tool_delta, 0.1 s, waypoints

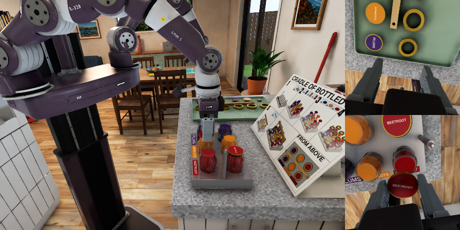R 87 304 499, -1 100 0, -7 0 -100, 49. L 154 305 1079, 1 100 -1, -8 -1 -100, 63. Base. Camera 480, -3 43 90, 100 6 0

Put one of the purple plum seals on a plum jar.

R500500500500500500497 L491430507501500499500 B500500500
